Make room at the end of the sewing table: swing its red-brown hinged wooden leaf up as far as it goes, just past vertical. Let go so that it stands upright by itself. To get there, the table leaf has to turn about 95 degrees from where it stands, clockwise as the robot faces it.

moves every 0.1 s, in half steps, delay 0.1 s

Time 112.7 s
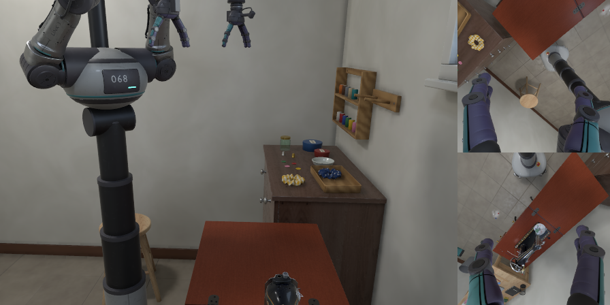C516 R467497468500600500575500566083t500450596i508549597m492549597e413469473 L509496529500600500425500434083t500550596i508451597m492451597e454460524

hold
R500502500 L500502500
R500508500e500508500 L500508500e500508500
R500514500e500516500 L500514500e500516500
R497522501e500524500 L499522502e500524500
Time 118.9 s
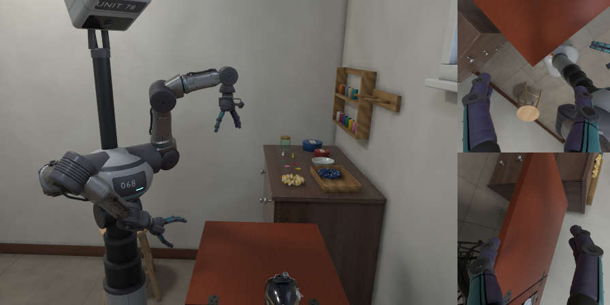C516 R462638491570555545544417533075t500457598i508543598m492543598e410576443 L503564536500600500425500434083t500550596i508451597m492451597e450537530

R504576536521506472500t500503499i500497499m500497499
R508574538521504472500t500504500i500496500m500496500
R514572543521504472500i500495500m500495500
R522566546521502472500t500503500i500495500m500495500
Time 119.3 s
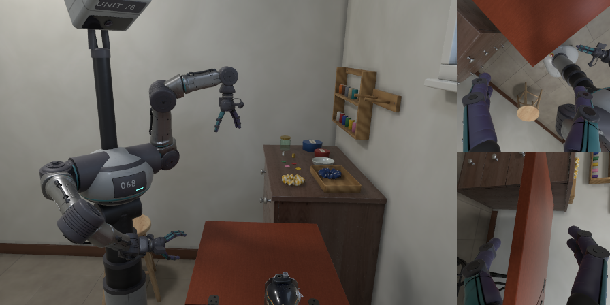C516 R463655499582530549524405518071t500459596i508541597m492541597e411607442 L502564536500600500425500434083t500550596i508451597m492451597e450537530

R535546550518502473500i500495500m500495500
R548526551516502477500t500502500i500495500m500495500
R552510546510502487500t500502500i500495500m500495500
R550502541t500504500i500495500m500495500
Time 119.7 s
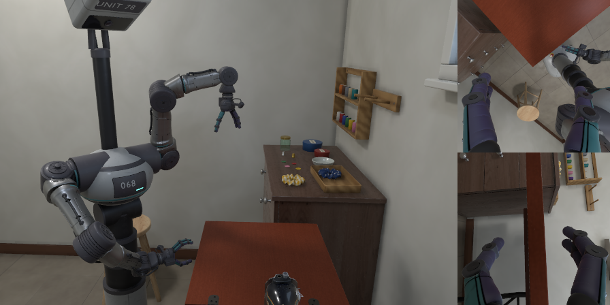C516 R471667511587502550502400501061t500462596i508535597m492535597e414626456 L502564536500600500425500434083t500550596i508451597m492451597e450537530

R544500534i500496500m500496500
R539500530t500505500i500495500m500495500
R531500524i500496500m500496500
R522500516t500504500
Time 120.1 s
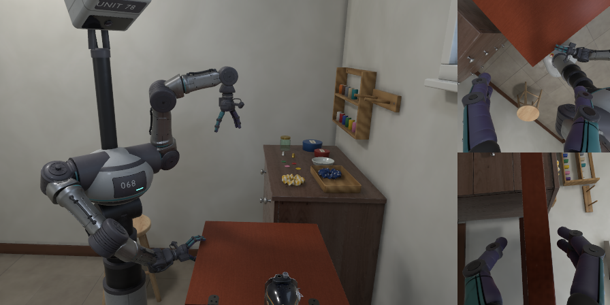C516 R481667519587500549500400500052t500466596i508529597m492529597e419629467 L502564536500600500425500434083t500550596i508451597m492451597e450537530

R511500509t500503500
Rt500503500
Rt500503500
Rt500505499i500495499m500495499
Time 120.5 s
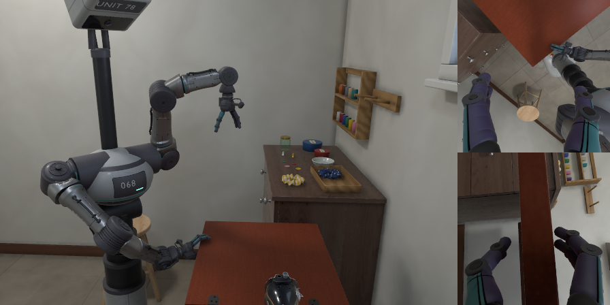C516 R484667521587500549500400500046t500470596i508527597m492527597e420629470 L503564536500600500425500434083t500550596i508451597m492451597e450537530

Rt500516497i500486498m500486498
Rt500502500i500498500m500498500
Rt500501501i500498501m500498501
Rt500500501i500502501m500502501
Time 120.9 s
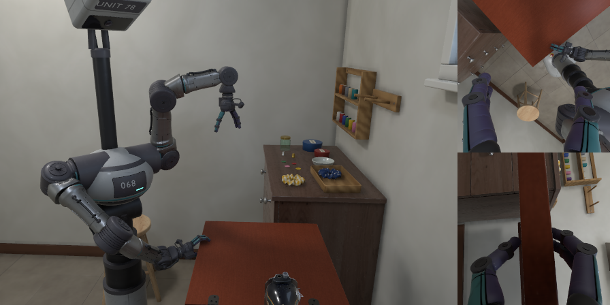C516 R484667521587500549500400500030t500479596i508521596m492521596e420629470 L502564536500600500425500434083t500550596i508451597m492451597e450537530

Rt500505500
hold
Rt500505500
Rt500505500
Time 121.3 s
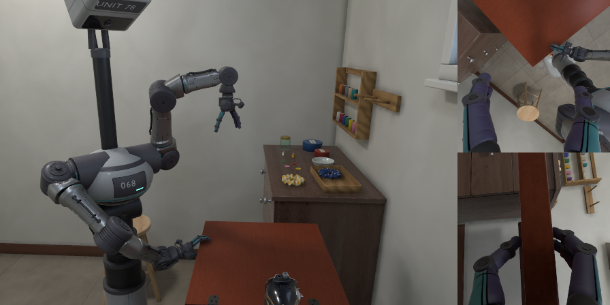C516 R484667521587500549500400500028t500482596i508522597m492522597e420629470 L503564536500600500425500434083t500550596i508451597m492451597e450537530

Rt500505500
Rt500505500
Rt500505500
Rt500505500
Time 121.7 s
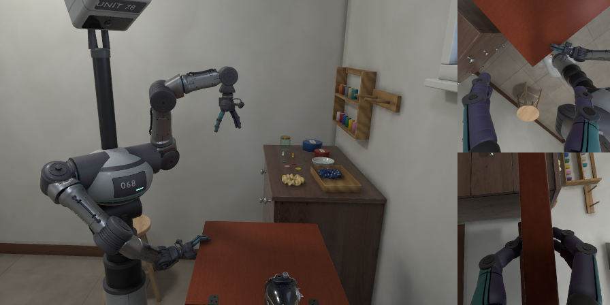C516 R484667521587500549500400500024t500487596i508522597m492522597e420629470 L503564536500600500425500434083t500550596i508451597m492451597e450537530

Rt500511495i500491498m500491498
Rt500521487i500481494m500481494
Rt500528478i500474489m500474489
Rt500527479i500476490m500476490
Rt500527479i500475490m500475490
Rt500527480
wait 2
R500482500504500500500
R500466500509500499500
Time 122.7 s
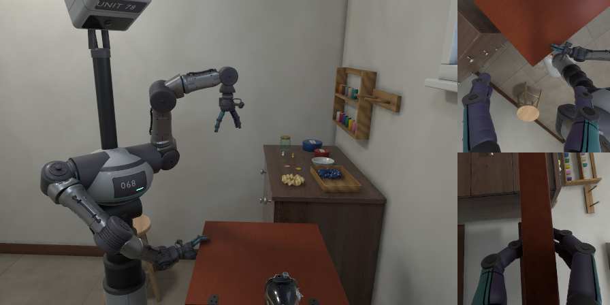C516 R485667521587500549500400500018t500490595i508519596m492519596e420629470 L503564536500600500425500434083t500550596i508451597m492451597e450537530

R501444498517500496500t500531478i500481492m500481492 L497498501
R500424496524500495500i500483491m500482491
R499410491529500497500e499472461
R502388486534502497500e495470456
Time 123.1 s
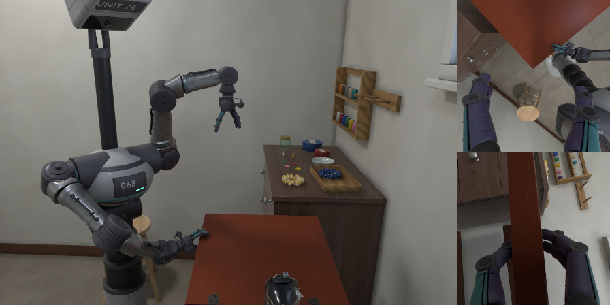C516 R484658521587494549500401488018t500482597i508511595m492511595e421625465 L503564537500600500425500434083t500550596i508451597m492451597e449537530

R501382477536502496500e494468458
R500388470537500494500e493466460
R502394464537500494500e490468463
R501396457537500494500e485468463
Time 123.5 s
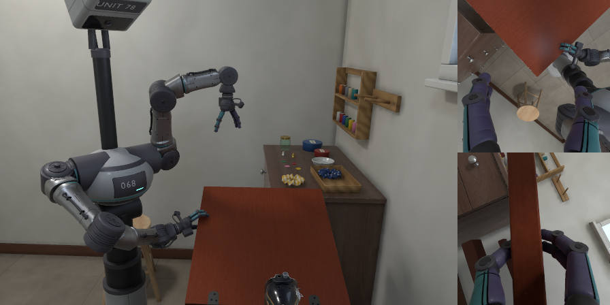C516 R484635516587481546499407463018t500481597i508510594m492510595e419618456 L503564537500600500425500434083t500550596i508451597m492451597e449537530

R500402450537502494500e483468464
R499406445536502496500e477470462
R500408439536500496500e473472462
R500412433537500494500e471474466
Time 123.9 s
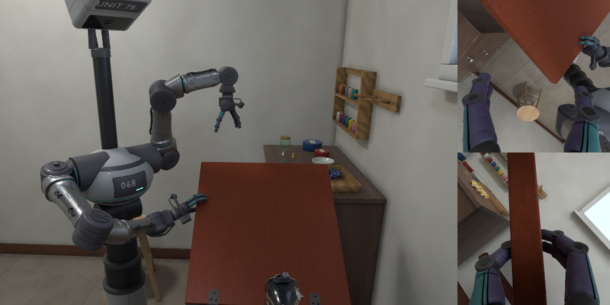C516 R483615506587468538497420440018t500481597i508510594m492510595e415612447 L503564537500600500425500434083t500550596i508451597m492451597e449537530

R500418428537502494500e468474467
R498422423538502497500e467478471
R498430417538502497500e462482471
R498434412536502496500e463486475
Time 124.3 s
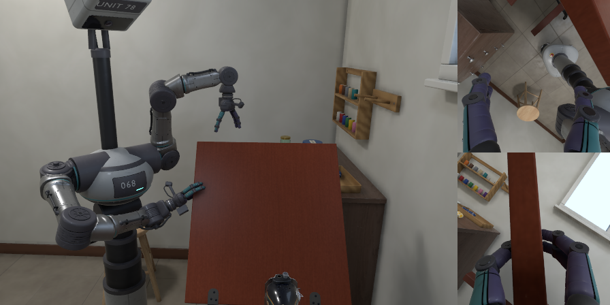C516 R483599491586457528496440420018t500482597i508511594m492511595e407607440 L502564537500600500425500434083t500550596i508451597m492451597e449537530

R497440410536502496500e460486476
R497446405536502496500e461486479
R498454403536502496500e464488482
R497462401536502496500e465490485
